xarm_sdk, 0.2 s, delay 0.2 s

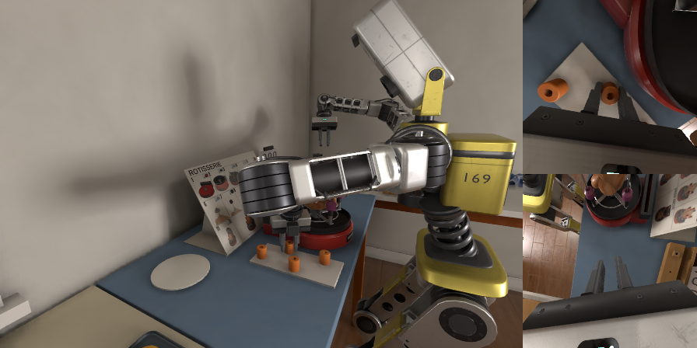R 396 -331 290, -18 46 -87, 93 37 0, 20. L 355 139 28, 12 -17 -98, -80 -60 0, 28. Base. Camera 63 768 435, 51 -83 -24, -86 -51 -3
right.set_servo_cartesian([396.2, -331.2, 289.9, -179.9, -29.4, 111.5])
right.set_gripper_position(153)
left.set_servo_cartesian([355.0, 139.0, 27.7, 179.8, -11.9, -53.4])
left.set_gripper_position(213)
base.move(0.0, 0.0, 0.0)

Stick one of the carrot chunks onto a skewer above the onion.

left.set_servo_cartesian([345.9, 129.2, 82.8, 179.8, -12.1, -49.5])
left.set_gripper_position(0)
base.move(0.1, 0.0, 0.0)
